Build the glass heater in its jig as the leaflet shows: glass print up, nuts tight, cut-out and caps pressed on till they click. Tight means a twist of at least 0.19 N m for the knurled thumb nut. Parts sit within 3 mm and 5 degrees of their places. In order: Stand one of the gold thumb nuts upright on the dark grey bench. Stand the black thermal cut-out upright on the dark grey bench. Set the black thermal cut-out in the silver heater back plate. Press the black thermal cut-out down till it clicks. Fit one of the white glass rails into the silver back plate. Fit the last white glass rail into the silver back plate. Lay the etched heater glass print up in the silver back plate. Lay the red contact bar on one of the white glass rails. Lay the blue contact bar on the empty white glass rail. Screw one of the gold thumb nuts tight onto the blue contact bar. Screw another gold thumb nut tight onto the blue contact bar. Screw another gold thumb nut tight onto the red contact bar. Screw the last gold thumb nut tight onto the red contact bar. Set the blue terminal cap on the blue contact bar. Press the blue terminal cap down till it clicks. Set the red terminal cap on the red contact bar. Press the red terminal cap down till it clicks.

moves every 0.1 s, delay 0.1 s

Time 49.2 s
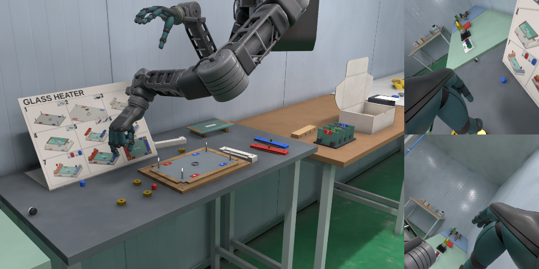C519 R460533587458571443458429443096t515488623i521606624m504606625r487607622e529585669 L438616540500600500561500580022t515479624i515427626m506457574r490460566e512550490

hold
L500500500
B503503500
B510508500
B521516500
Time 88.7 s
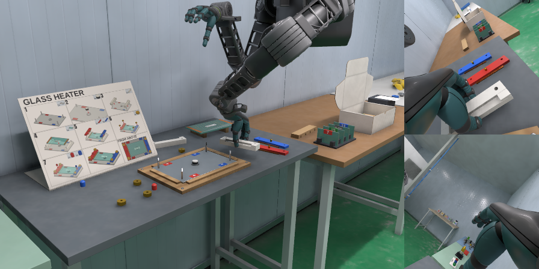C519 R499533602468570437468429437096t515488623i521606624m504606625r487607622e553585695 L534628597499600500447500415028t515476624i524432625m507432626r490459557e554533513

L468471474500452500500
L466482472500450500500r500499499
L468492474500452499500
L471496477501456500500e524499489
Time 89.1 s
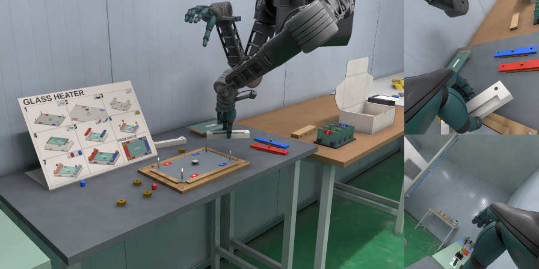C519 R499533602468570437468429437096t515488623i521606624m504606625r487607622e553585695 L521618587499600499511499401028t515476624i524432625m507432626r490457556e566523502

L473498479501459500500e528514492
L475500480500459500500e533528495
L473501478499457500500e530534500
L471501476499455500500
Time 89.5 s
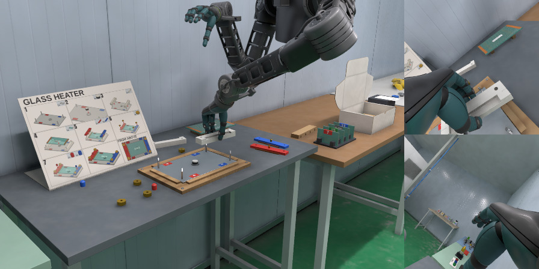C519 R499533602468571437468429437096t515488623i521606624m504606625r487607622e553585695 L510617578500600500564500423028t515476624i524432625m507432626r490457556e577527499

L469501474499452500500
L467500473499449501500
L464500472499447501500
L461500470499447501500e481525518
